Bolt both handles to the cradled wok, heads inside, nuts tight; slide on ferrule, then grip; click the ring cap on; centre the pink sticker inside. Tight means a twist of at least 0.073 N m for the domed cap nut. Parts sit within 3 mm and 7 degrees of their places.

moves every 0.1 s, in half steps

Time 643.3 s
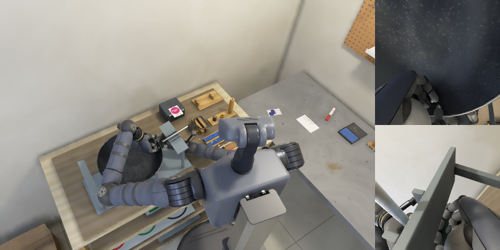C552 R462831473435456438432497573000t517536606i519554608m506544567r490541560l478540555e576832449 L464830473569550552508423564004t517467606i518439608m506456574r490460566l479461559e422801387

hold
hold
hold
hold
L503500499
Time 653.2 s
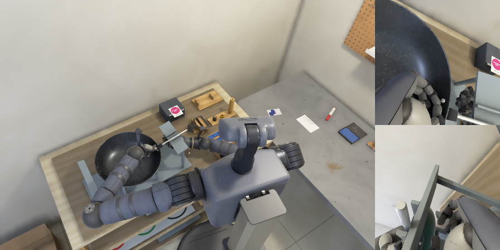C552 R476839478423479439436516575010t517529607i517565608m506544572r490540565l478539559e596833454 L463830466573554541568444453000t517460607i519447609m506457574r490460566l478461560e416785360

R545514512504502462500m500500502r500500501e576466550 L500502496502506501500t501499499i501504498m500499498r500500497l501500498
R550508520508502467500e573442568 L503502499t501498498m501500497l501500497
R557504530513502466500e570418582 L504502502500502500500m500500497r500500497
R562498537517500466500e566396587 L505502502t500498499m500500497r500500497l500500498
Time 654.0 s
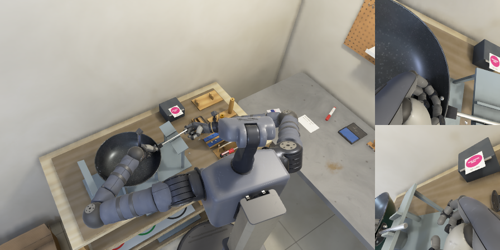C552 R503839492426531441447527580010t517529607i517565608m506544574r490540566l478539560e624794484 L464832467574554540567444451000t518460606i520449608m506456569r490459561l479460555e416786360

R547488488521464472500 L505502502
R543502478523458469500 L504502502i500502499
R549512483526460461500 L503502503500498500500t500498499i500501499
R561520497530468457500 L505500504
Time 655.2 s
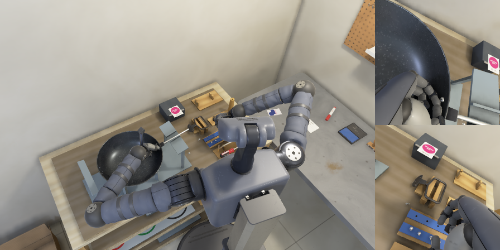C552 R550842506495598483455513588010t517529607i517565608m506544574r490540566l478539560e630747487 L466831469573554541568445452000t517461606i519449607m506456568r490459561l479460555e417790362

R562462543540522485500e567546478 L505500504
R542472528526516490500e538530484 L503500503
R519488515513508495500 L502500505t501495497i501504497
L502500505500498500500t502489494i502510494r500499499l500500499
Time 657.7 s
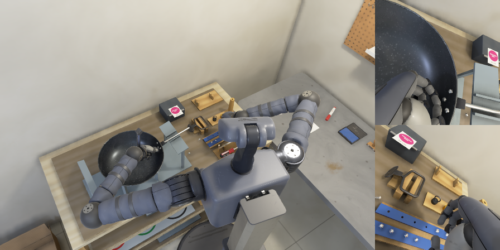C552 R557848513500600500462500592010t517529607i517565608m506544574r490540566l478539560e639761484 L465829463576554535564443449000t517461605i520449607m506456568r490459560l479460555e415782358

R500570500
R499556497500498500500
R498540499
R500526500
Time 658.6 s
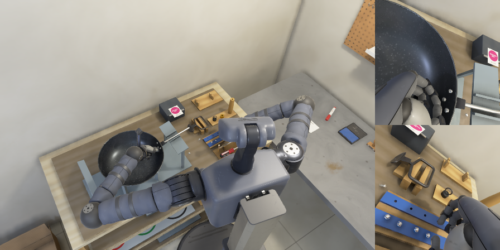C552 R557860512500600500460500592010t517529607i517565608m506544574r490540566l478539560e636770485 L465829463576554535564443449000t518461606i520449607m506456568r490459560l479460555e415782358

R500512500500502500500 Lt500498499
R502520501500504500500
R502528501500506500500e489512504
R500532500500506500500
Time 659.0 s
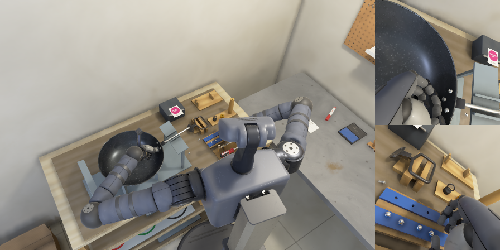C552 R558865513500600500463500593010t517529607i517565608m506544574r490540566l478539560e635772485 L465829463576554535564443449000t517460606i520449607m506456568r490459560l479460555e415782358

R498526499
R501516498
R500510500
R500506500
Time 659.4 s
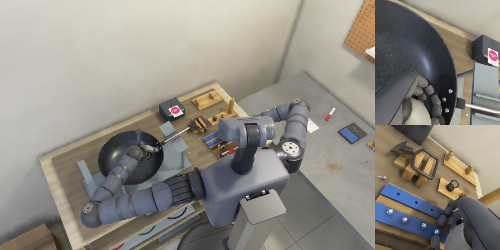C552 R557869513500600500464500593010t517529606i517565608m506544574r490540566l478539560e633775486 L465829463576554535564443449000t517460606i520449607m506456568r490459560l479460555e415782358

R500504500
hold
hold
Rt500505500i500495500
hold
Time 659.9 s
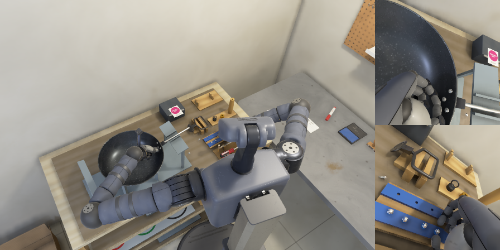C552 R557869513500600500464500593007t517531606i518563608m506544574r490540566l478539560e633775486 L465829463576554535564443449000t517460606i520449607m506456568r490459560l479460555e415782358

Ri500495500 Lt500499499i500501499
Ri500499500
hold
Rt500501501i500501500
Rt500502501
Rt500502501
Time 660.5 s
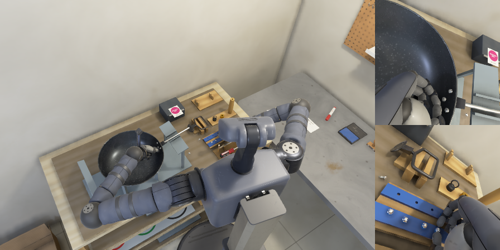C552 R557869512500600500464500593002t517535606i518562608m506544574r490540566l478539560e633775486 L465829463576554535564443449000t517461605i520449607m506456568r490459560l479460555e415782358

Rt500503500
hold
hold
hold
Rt500497500i500498499 Li500502500
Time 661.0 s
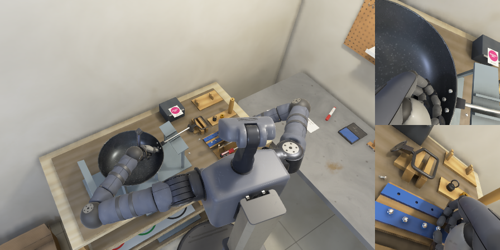C552 R558869512500600500464500593000t517538606i518562608m506544574r490540566l478539560e633775486 L465829463576554535564443449000t517461605i520449607m506456568r490459560l479460555e415782358

Rt501499499i501496498m500500498r500500498l501500498
Rm500500497r500500497
Rm500500497r500500497l501500497 Lt501498500
Rm500500497r500500497 L501498498
Rm500500497l500500498
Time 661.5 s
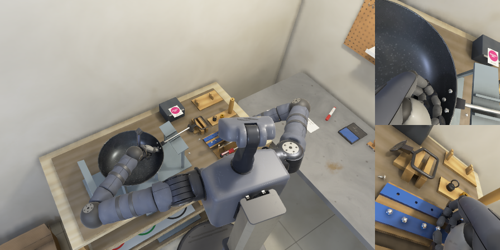C552 R558869513500600500464500593000t518537605i519561607m506544570r490540563l479540557e633775486 L465829463576554535564442449000t517461606i519449608m506456568r490459560l479460555e415782358

Rm500500497r500501498l500501498 Lt500498499
Rr500501498
hold
Rr500501499
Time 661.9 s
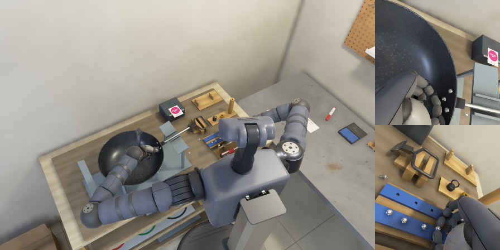C552 R558869513500600500464500593000t518537605i519559607m507544568r490541560l479541555e633775486 L465829463576554535564443449000t517461606i519449608m506456568r490459560l479460555e415782358

hold
hold
Rt500500501
hold
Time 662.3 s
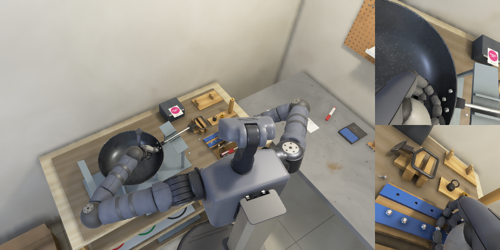C552 R558869513500600500464500593000t518537605i519559607m507544568r490541560l479541555e633775486 L465829463576554535564443449000t517461606i519449608m506456568r490459560l479460555e415782358

hold
hold
hold
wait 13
R500500500
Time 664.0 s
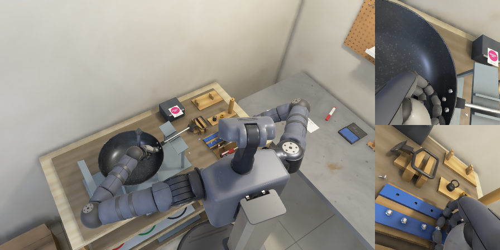C552 R558869513500600500464500593000t518537605i519559607m507544568r490541560l479541555e633775486 L465829463576554535564443449000t517461606i519449608m506456568r490459560l479460555e415782358

R500498500
Ri500499500
hold
L500500500
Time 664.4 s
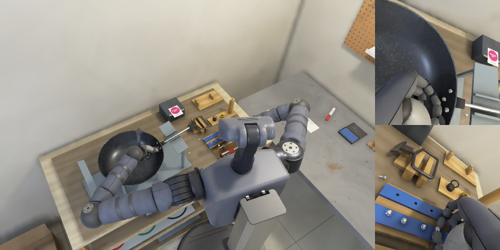C552 R558869513500600500464500593000t518537606i519558607m507544568r490541560l479541555e633775486 L465829463576554535564443449000t517461606i519449608m506456568r490459560l479460555e415782358

Rt500501500
hold
hold
R499500502i500499500 Li501501499
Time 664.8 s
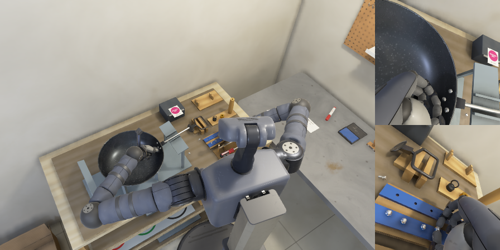C552 R558869513500600500464500593000t518537606i519558607m507544568r490541560l479541555e633775486 L465829463576554535564443449000t517461606i519449608m506456568r490459560l479460555e415782358

hold
R497500501
R497500501
R499500502
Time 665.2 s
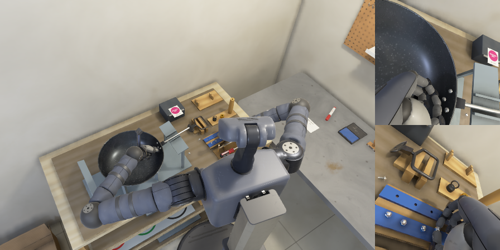C552 R557869513500600500464500593000t518537606i519558607m507544568r490541560l479541555e633775486 L465829463576554535564443449000t517460606i520449608m506456568r490459560l479460555e415782358

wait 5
Li500502499
hold
hold
hold
R501500498
R502500495
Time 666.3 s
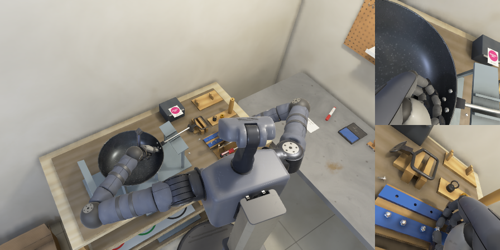C552 R557869513500600500464500593000t518537606i519558607m507544568r490541560l479541555e633775486 L465829463576554535564442449000t517460606i520449608m506456568r490459560l479460555e415782358

R503500493
R503500493
R505500494
R504500495
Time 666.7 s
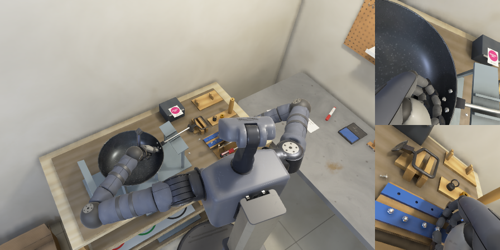C552 R558869512500600500464500593000t518537606i519558607m507544568r490541560l479541555e634775485 L465829463576554535564443449000t517460606i520449608m506456568r490459560l479460555e415782358

hold
R501500498
hold
hold
hold
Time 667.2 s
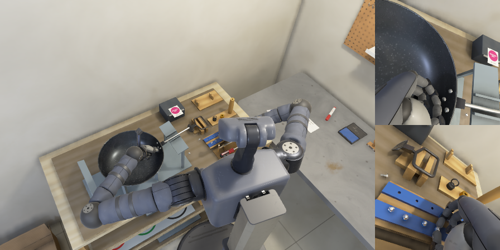C552 R558869511500600500464500593000t518537606i519558607m507544568r490541560l479541555e634775485 L465829463576554535564443449000t517460606i520449608m506456568r490459560l479460555e415782358

hold
Rt500499500i500501500
Rt500497500i500502500
Rt500496501i500504500
Rt500497500
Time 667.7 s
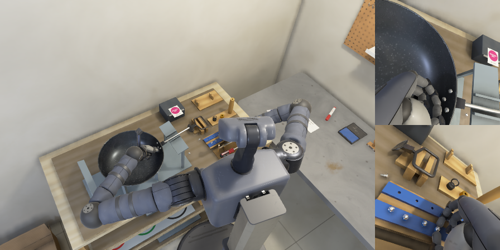C552 R558869511500600500464500593002t518535606i519560607m507544568r490541560l479541555e634775485 L465829463576554535564443449000t517460606i520449608m506456568r490459560l479460555e415782358

Ri500501500
hold
Rt500499500i499500500m500500502r500500502l500500501
R499500502m500500504l500500502
Rt500499501m500500505
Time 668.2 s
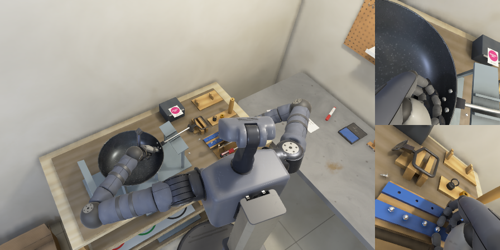C552 R558869511500600500464500593004t518533606i518561607m507544569r490541561l479541556e634775485 L465829463576554535564443449000t517460606i520449608m506456568r490459560l479460555e415782358

R498498504i500501501m500500502r500500502l500500502
Rt500499500m500500501
R499500502m500500501r500500502l500499501
Rm500500502l500499501
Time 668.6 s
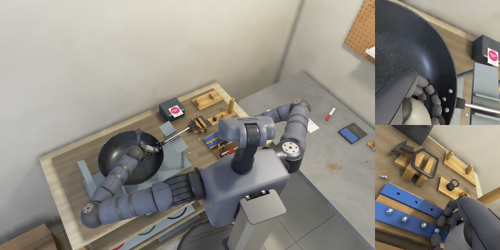C552 R558869512500600500464500593006t518532606i518562608m507543573r490541564l478540558e634775485 L465829463576554535564442449000t517460606i520449608m506456568r490459560l479460555e415782358

Rr500500502
Rl500500501
Rt499504500i500496500r500499502l501499502
Ri500495500
R499500502t500504500i501495500
Ri500495500
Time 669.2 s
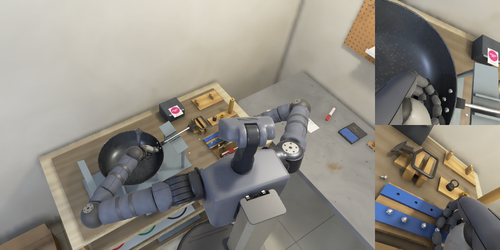C552 R558869512500600500464500593001t517535606i518559608m507543574r490540566l479539560e634775485 L465829463576554535564443449000t517460606i520449608m506456568r490459560l479460555e415782358

Ri500495500
Rt500499500i500497500
Rt500499499i500499499r500500499l500501499
Rt500501499m500500497r500500497l500500498
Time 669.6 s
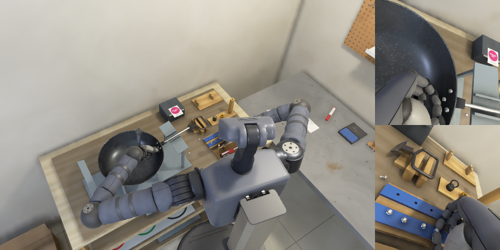C552 R558869512500600500464500593000t518535606i519556608m507543574r491540566l479539560e634775485 L465829463576554535564443449000t517460606i520449608m506456568r490459560l479460555e415782358

Rt500503499i500497499l500500497 Li500501499
Rm500500497r500500497l500500497
Rm500500497r500500497
Rm500500497l500501498
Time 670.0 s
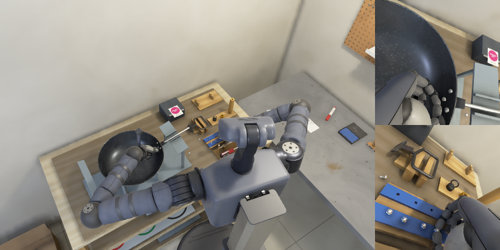C552 R558869512500600500464500593000t517536606i519555608m507544570r491540562l479539556e634775485 L465829463576554535564443449000t517460606i520449607m506456568r490459560l479460555e415782358

Rr499501498
Rl500501498
R502498501
R502494501 Li500502499
R500492500
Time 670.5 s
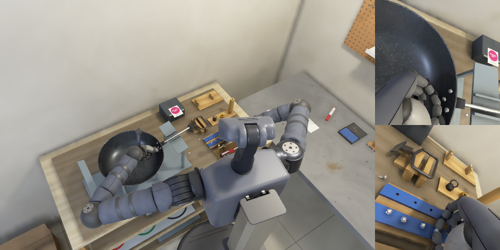C552 R558868512500600500464500593000t517536606i519555608m507544568r490541560l478540554e634775485 L465829463576554535564442449000t517460606i520449607m506456568r490459560l479460555e415782358

R500492500t501503499l501500500
R500494500
hold
hold
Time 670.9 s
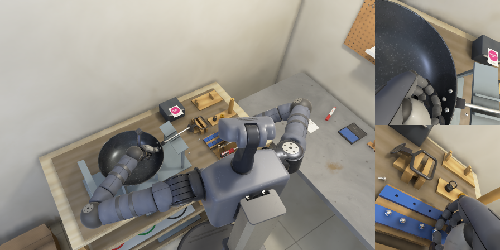C552 R558867512500600500464500593000t518537606i519554608m507544568r490541560l479540554e635774485 L465829463576554535564443449000t517460606i520449607m506456568r490459560l479460555e415782358

hold
R500504500
R500506500l500500501
R500506500i500498499
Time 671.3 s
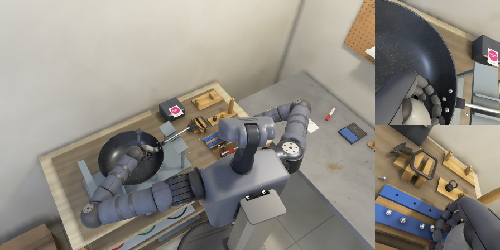C552 R558868512500600500464500593000t518538605i519553607m507543568r490541560l479540554e634775485 L465829463576554535564443449000t517460606i520449607m506456568r490459560l479460555e415782358

R500506500
Rt499503501i500498500m499500507r500499506l501499505
R500502500i500499501
R500502500t499503501
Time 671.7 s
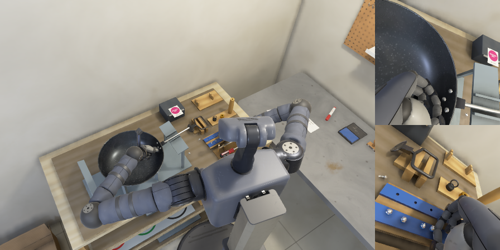C552 R558869512500600500464500593000t518540606i519552608m506543573r490540565l479539559e634775485 L465829463576554535564443449000t517460606i520449607m506456568r490459560l479460555e415782358

Rt500500499m500501501r500500501l500500501
R500500500t500500499i500499499
R500498500t501497500i500502500
Rt500493502i499508500
Rt500491501i499511500
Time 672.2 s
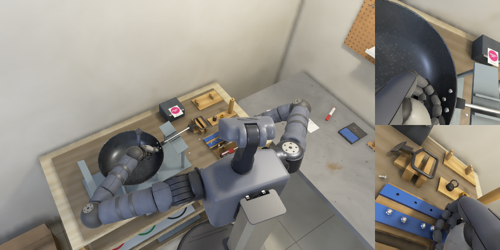C552 R558868512500600500464500593000t518537607i519555608m506544574r490540566l479539560e634775485 L465829463576554535564442449000t517460606i520449607m506456568r490459560l479460555e415782358

Rt500493500
hold
hold
R496500498500498500500
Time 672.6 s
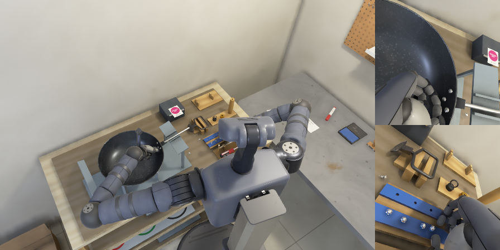C552 R558868512500600500464500593008t518530607i518564608m506544574r490540566l479539560e634775485 L465829463576554535564442449000t517460606i520449607m506456568r490459560l479460555e415782358

R495500498
R492500499500498500500
R492500499500496500500
R492500499
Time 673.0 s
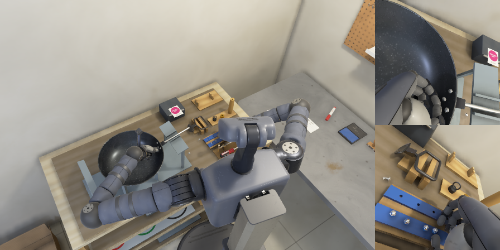C552 R556868512500600500462500592008t518530607i518564608m506544574r490540566l479539560e633775486 L465829463576554535564443449000t517460606i520449607m506456568r490459560l479460555e415782358

R493498497500496500500
R495500498
R498502499
hold
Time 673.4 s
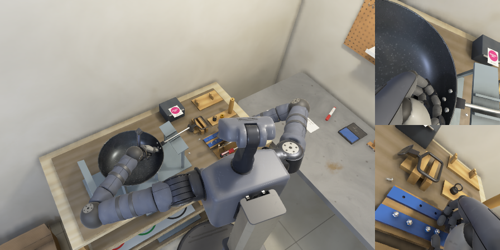C552 R555869511500600500460500592008t518530607i518564608m506544574r490540566l479539560e633775486 L465829463576554535564443449000t517460606i520449607m506456568r490459560l479460555e415782358

Lt500499499i500501499
R500500500
hold
R500500500500498500500
R500500500499484502500
R502500501499470502500
R502502501500476500500
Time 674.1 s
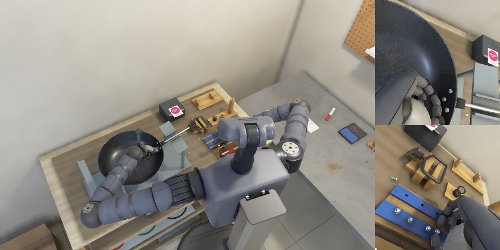C552 R555869512500600500450500587008t518530607i518564608m506544574r490540566l479539560e634774485 L465829463576554535564442449000t517461605i519449607m506456568r490459560l479460555e415782358

hold
hold
Rt500504500i500496500 Li501502500
Rt500505500i500495500
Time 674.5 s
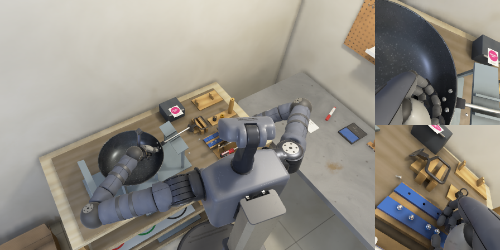C552 R555869512500600500447500585005t518532606i518562608m506544574r490540566l479539560e635774485 L465829463576554535564442449000t517461605i520449608m506456568r490459560l479460555e415782358

Ri500495500 Li500502499
Ri501495500 Lt501498500
Ri501495500
Rt500501500i501495500
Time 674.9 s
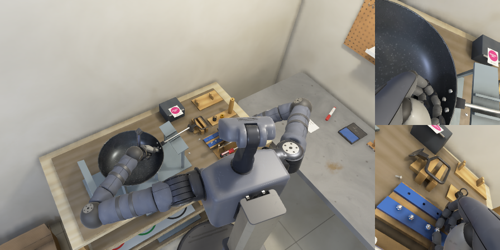C552 R555869512500600500447500585000t518535606i519557609m506544574r490540566l479539560e635774485 L465829463576554535564443449000t517461606i519449607m506456568r490459560l479460555e415782358

Rt500502500i500500499
Rt500499500i500498499
Rt500501499i500496498m500500498r500501498l500500498
Rt500500499m500500497r500500497
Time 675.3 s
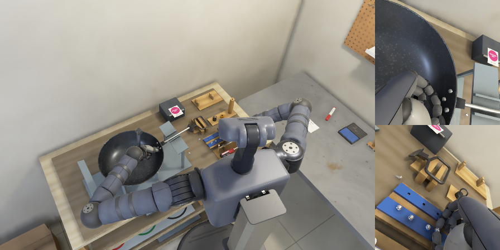C552 R555869512500600500447500585000t518535606i519556608m506544573r490540565l478539559e635774485 L465829463576554535564442449000t517461606i519449607m506456568r490459560l479460555e415782358

Rt500501499m500500497r500500497l501500497
Rt500502499m500500497r500500497
Rm500500497r500500497l501501498
Rm500500497r500501498l500501498
